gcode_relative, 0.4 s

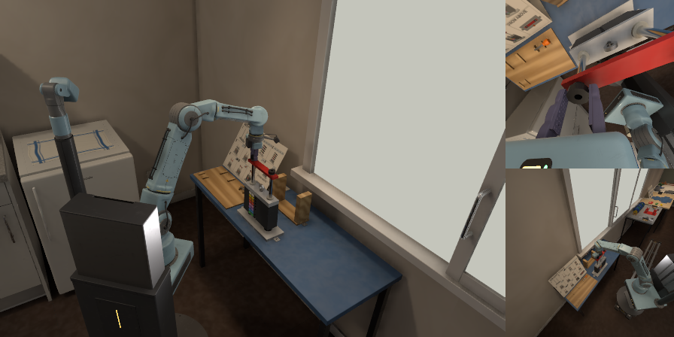R 488 -298 334, 0 0 -100, -84 -54 0, 32. Base. Camera -909 -572 1108, 85 17 -50, 22 -98 3

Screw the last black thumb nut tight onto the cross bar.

G91 G1 X8.7 Y-8.5 Z-0.2 A0.3 B-0.3 C38.2 S39.5
